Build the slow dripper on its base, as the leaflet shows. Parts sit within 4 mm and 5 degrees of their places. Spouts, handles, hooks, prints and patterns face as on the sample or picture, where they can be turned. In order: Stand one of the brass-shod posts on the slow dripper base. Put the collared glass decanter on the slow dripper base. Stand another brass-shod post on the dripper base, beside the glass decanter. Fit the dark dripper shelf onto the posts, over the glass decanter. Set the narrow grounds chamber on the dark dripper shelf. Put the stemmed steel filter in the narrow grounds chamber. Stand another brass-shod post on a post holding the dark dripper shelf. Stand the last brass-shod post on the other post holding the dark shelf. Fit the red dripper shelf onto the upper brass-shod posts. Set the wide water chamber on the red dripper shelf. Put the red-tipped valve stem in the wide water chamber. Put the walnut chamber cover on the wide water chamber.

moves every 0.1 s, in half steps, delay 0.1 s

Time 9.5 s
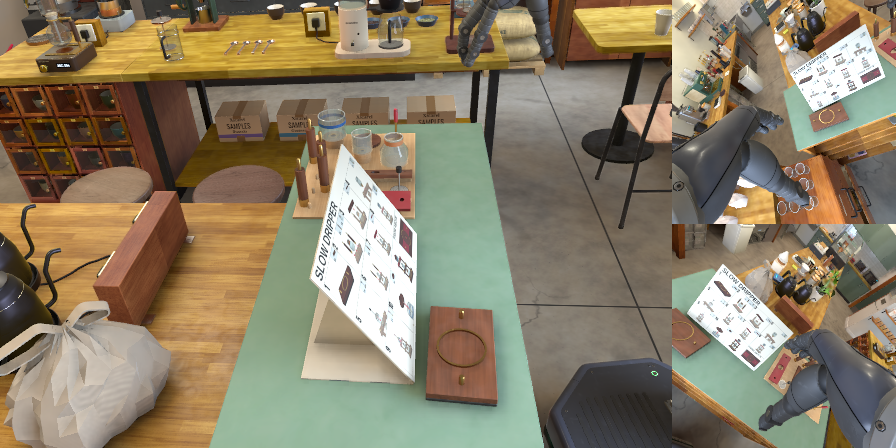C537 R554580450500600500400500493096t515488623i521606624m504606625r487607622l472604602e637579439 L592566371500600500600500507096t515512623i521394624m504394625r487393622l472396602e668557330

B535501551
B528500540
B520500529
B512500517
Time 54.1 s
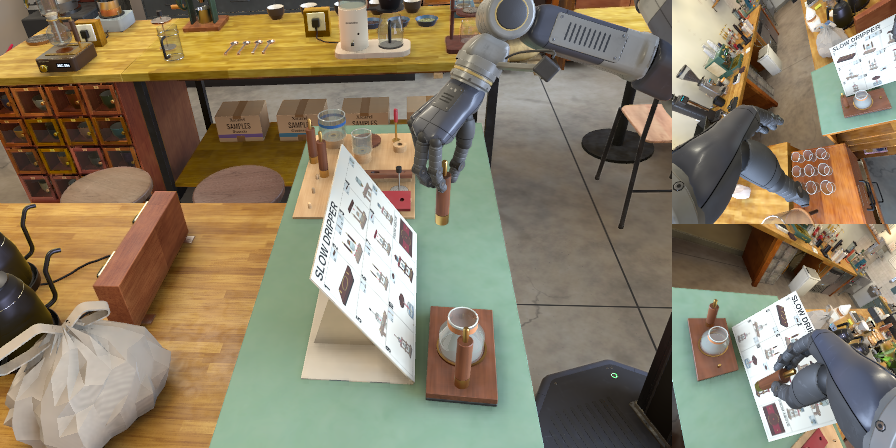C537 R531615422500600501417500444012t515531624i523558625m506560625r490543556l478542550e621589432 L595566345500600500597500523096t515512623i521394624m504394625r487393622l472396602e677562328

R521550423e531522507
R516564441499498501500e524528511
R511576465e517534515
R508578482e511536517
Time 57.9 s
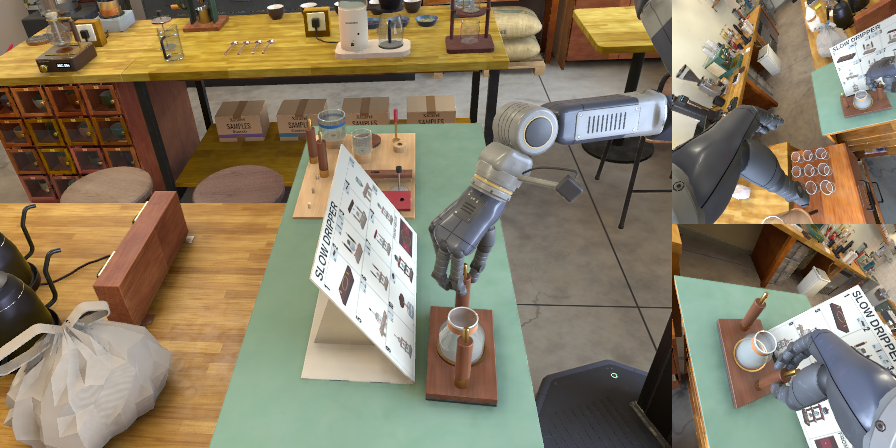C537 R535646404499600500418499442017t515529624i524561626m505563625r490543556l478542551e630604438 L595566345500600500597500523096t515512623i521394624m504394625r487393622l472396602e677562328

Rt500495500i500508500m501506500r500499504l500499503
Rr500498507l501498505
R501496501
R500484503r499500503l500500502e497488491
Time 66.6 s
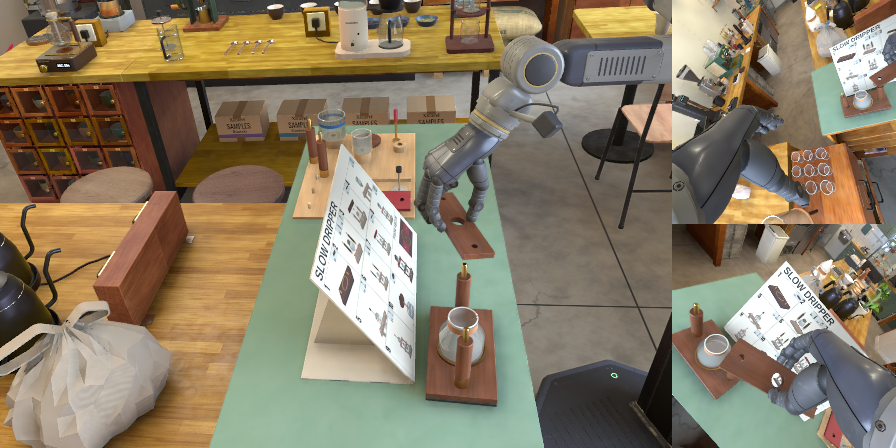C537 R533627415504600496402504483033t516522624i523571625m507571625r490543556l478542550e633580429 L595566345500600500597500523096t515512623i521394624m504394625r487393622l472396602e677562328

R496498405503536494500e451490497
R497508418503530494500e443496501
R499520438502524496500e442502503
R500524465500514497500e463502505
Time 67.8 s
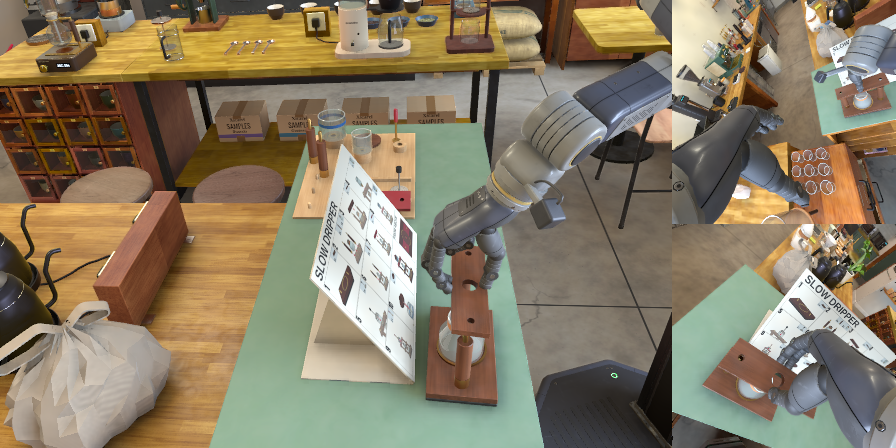C537 R532632388509600499402509515033t516522624i523571625m507571625r490543556l478542550e620580429 L595566345500600500597500523096t515512623i521394624m504394625r487393622l472396602e677562328

hold
R503496506
hold
hold
hold
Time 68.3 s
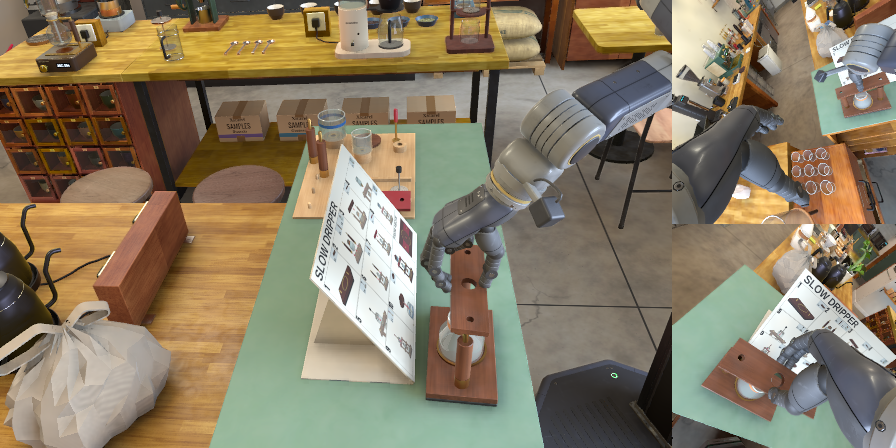C537 R532632389509600499402509515033t516522624i523571625m507571625r490543556l478542550e620580429 L595566345500600500597500523096t515512623i521394624m504394625r487393622l472396602e677562328

R497502506493502493500
R493504507489502488500
R494508505492500491500
R500512503
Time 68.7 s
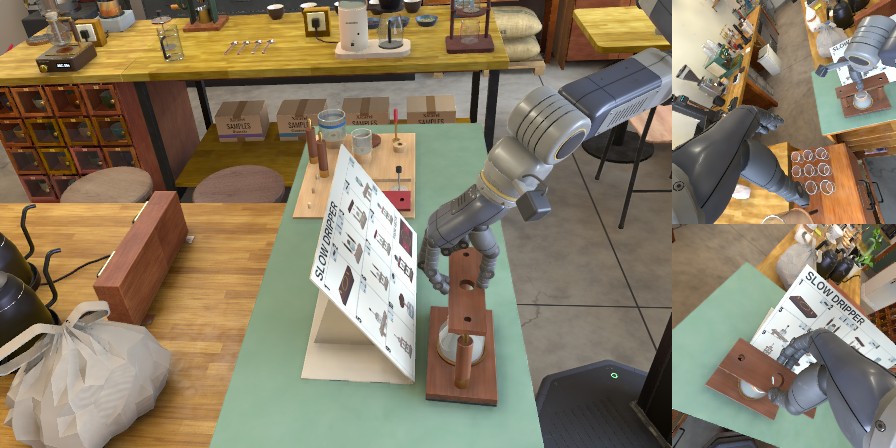C537 R531633389515599494402516515033t516522624i523571625m507571625r490543556l478542550e617579429 L595566345500600500597500523096t515512623i521394624m504394625r487393622l472396602e677562328

R503514503
R503512503
R503510503
R501508504
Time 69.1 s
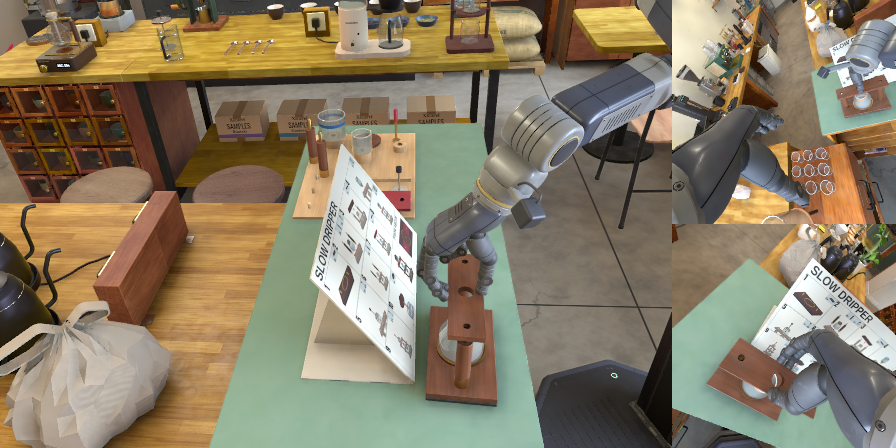C537 R531636389515599494402516515033t516522624i523571625m507571625r490543556l478542550e617580430 L595566345500600500597500523096t515512623i521394624m504394625r487393622l472396602e677563328

hold
hold
hold
hold
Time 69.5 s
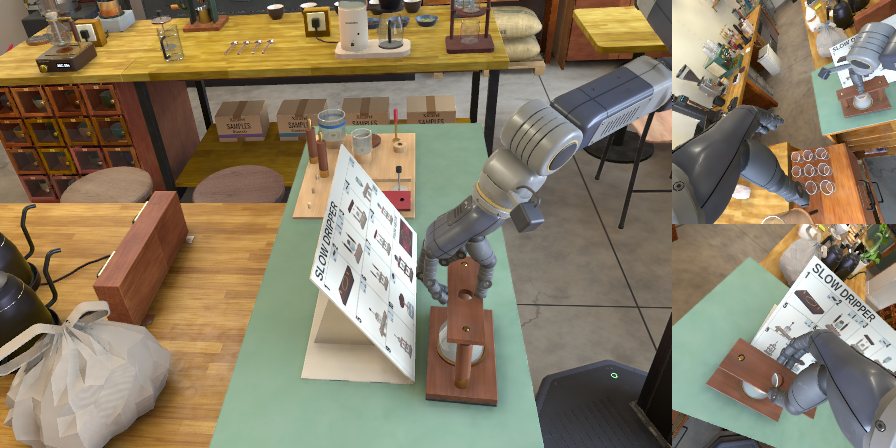C537 R531637389515599494402516515033t516522624i523571625m507571625r490543556l478542550e617581430 L595566345500600500597500523096t515512623i521394624m504394625r487393622l472396602e677563328

R503508503499500499500
R503516503
R501518504499500499500
R501514504
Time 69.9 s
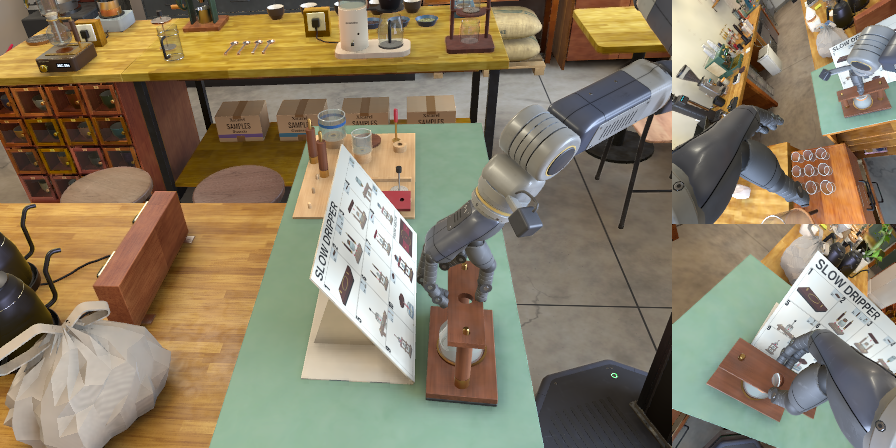C537 R531640389516598493403517515033t516522624i523571625m507571625r490543556l478542550e616582430 L595566345500600500597500523096t515512623i521394624m504394625r487393622l472396602e677563328

hold
hold
Rt501517496i499493499m499493499
R500502503500502497500t500499500i500499500m500499500
R500500503t500498500i500501500m500501500
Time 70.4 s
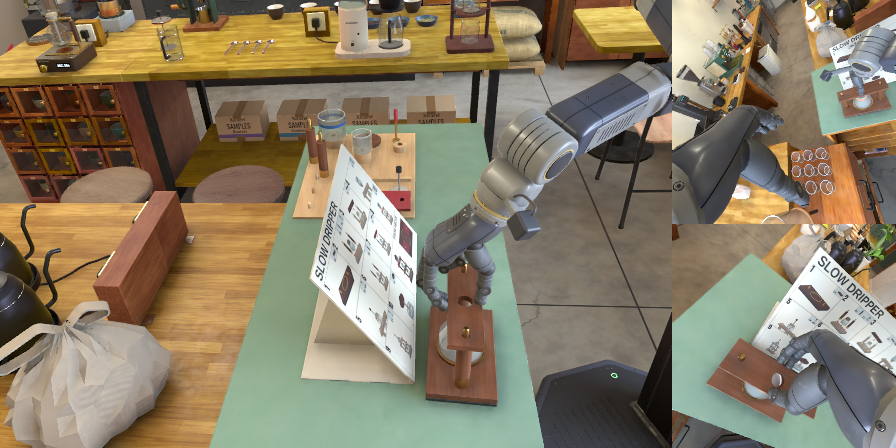C537 R531640389516598493403517515034t516522624i523571625m506571625r490543556l478542550e616582430 L595566345500600500597500523096t515512623i521394624m504394625r487393622l472396602e677563328

Rt500497500i500503500m500503500
Rt500497500i500504500m500504500
Rt500492500i500508500m500508500r500499502l500499501
Rt500491500i500506500m500506500r500500504l501498505
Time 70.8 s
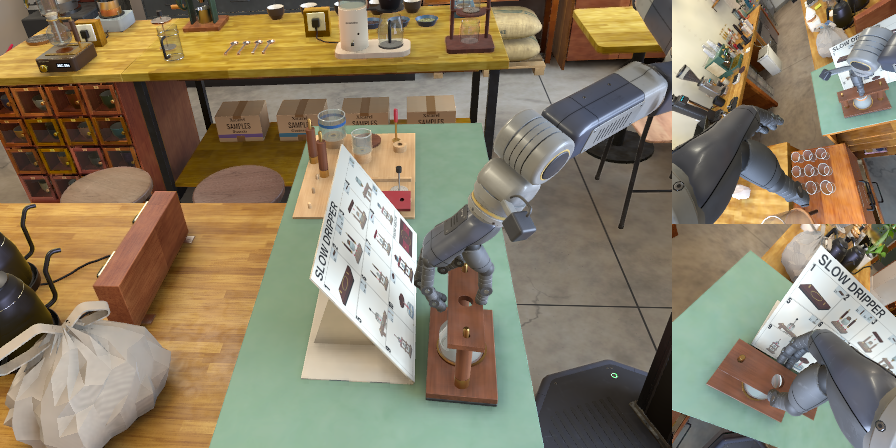C537 R531640389518598493403519516041t516518624i523574625m506574625r490543556l478542551e615582430 L595566345500600500597500523096t515512623i521394624m504394625r487393622l472396602e677563328

Rr500499503l500499504
R501496504t499499500r500498506l501498504
R501482504t499502500l500499504
R501468507t500503500r500501503l500499504
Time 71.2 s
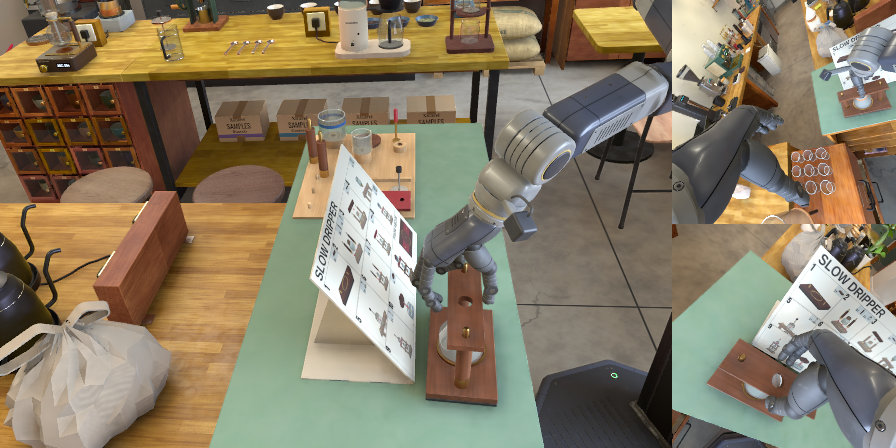C537 R531640389518598493403518516053t515511624i523579625m506579625r490541562l479539556e616582430 L595566345500600500597500523096t515512623i521394624m504394625r487393622l472396602e677563328

R499456520t500502500r500500502l500500503e507474493
R496448539501498501500r500500502
R490450568500496503500
R485458592500496503500t500496500i500505500m500505500r500499501
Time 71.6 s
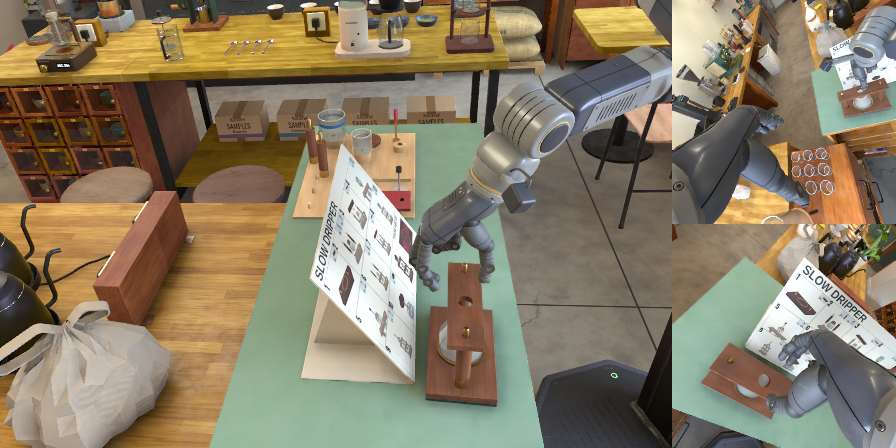C537 R530630395517598493403518515051t515513624i523579625m506579625r490541565l478539559e619577429 L595566345500600500597500523096t515512623i521394624m504394625r487393622l472396602e677562328

R481468606501496504500e513488496
R481476608501494504500e506488497
R483482610501494504500e499490499
R481484611503496503500t500499500e489490500
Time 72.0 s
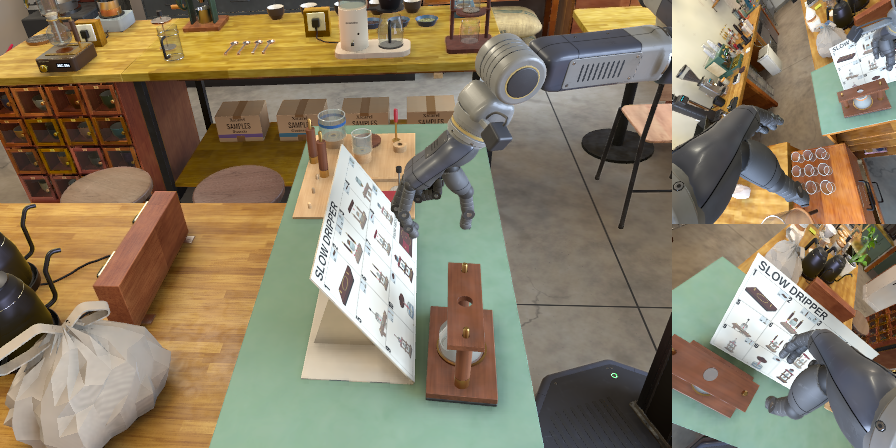C537 R525624417514599494402515511059t515510624i523584625m507584625r490540566l478539560e621575428 L595566345500600500597500523096t515512623i521394624m504394625r487393622l472396602e677562328

R481488611503496503500e477494502
R481490611501494504500e473494503
R480492613501494504500e462492506
R480494613501494504500e457492507
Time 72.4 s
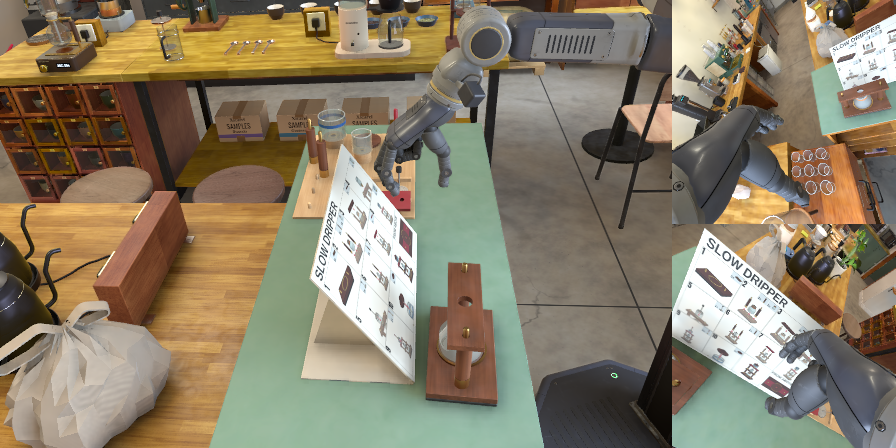C537 R521622441511599495401512508060t515509624i523584625m507584625r490540566l478539560e615573429 L595566345500600500597500523096t515512623i521394624m504394625r487393622l472396602e677563328

R481494611501496504500e450494511
R481496611501496504500e443492515
R481498611503494503500
R481498611503494503500
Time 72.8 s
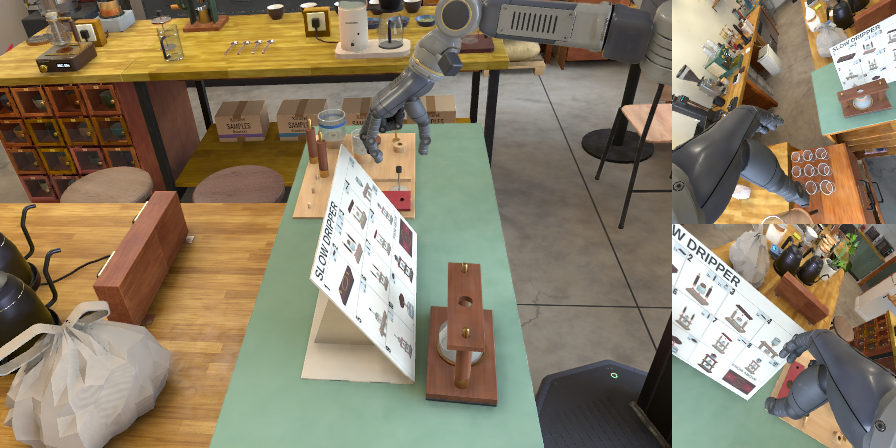C537 R516621465509600496400509505060t515509624i523584625m507584625r490540566l478539560e603571432 L595566345500600500597500523096t515512623i521394624m504394625r487393622l472396602e677563328

R483500613501496504500e425496535
R483504613501496504500
R481504611501494504500
R481506611501494504500e425502554
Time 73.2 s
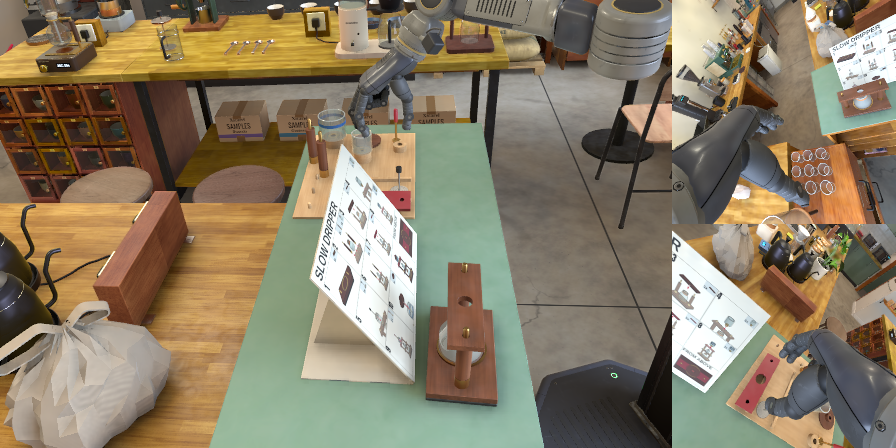C537 R511621489506600498400506501060t515509624i523584625m507584625r490540566l478539560e586571441 L595566345500600500597500523096t515512623i521394624m504394625r487393622l472396602e677563328

R481512611501496504500e426504564
R481516608501496504500e430510572
R484522608501494504500e436510575
R483528607501494504500
